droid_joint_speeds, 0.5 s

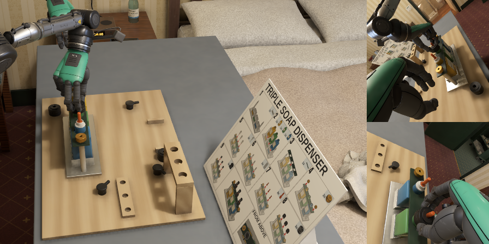R joints 133 -16 -128 53 134 -116 166, 499 21 149, -2 -2 -100, -42 -91 3, 26, tips 15 25 125, 24 65 125, 6 67 126, -10 42 56, -22 42 51. L joints 122 83 -95 101 140 -74 -64, 472 281 202, 13 -27 -96, -16 94 -28, 20, tips 15 -29 125, 24 -64 125, 6 -64 126, -10 -40 66, -21 -39 59. Torso joints 171. Base. Camera 483 -1174 902, 20 80 -56, 98 -22 4

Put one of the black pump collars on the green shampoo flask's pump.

[0.00, 0.00, 0.00, 0.00, 0.00, 0.00, 0.00, 0.66, -0.005, -0.041, 0.008, 0.002, 0.013, 0.002, 0.000, 0.023, 0.006, 0.000, 0.000, 0.000, 0.000, 0.000, 0.000, 0.00, 0.00, 0.00, 0.00, 0.00, 0.00, 0.00, 0.79, 0.000, 0.000, 0.000, 0.000, 0.000, 0.000, 0.000, 0.000, 0.000, 0.000, 0.000, 0.000, 0.000, 0.000, 0.000, 0.000, 0.000, 0.000, 0.000]
